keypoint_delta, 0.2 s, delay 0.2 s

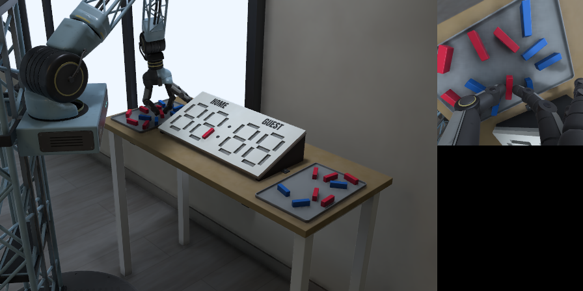R -221 781 1984, 9 100 3, 96 -9 27, 11, tips 0 -20 176, 30 124 158, 0 14 179, -30 124 158. Base. Camera 822, 0 43 90, 100 -1 0

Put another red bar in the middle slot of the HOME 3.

R498429490521499509499499506t500505498i500489508m500493498r500488509 B500500500
